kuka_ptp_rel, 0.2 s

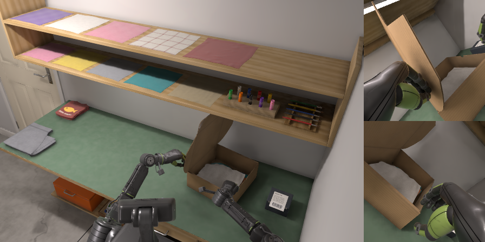R joints 75 27 -81 95 24 -71 72, 623 -63 166, 33 1 -94, 94 4 33, 39, tips 14 20 124, 21 74 125, 4 74 126, -12 74 122, -28 76 109. L joints 44 25 -9 81 64 -58 -31, 665 205 218, 46 -35 -82, -66 48 -58, 0, tips 14 -41 124, 21 -50 125, 4 -51 125, -13 -51 122, -28 -53 110. Torso joints 438. Base. Camera -433 -356 1384, 72 38 -58, 47 -89 0

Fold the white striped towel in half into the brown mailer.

R: PTP_REL {A1 -0.18, A2 -3.78, A3 0.39, A4 -4.14, A5 -1.55, A6 -1.32, A7 1.96}
R: GRIP(39.5)
L: SET_index({index_x 0.1, index_y -0.6, index_z 1.2})
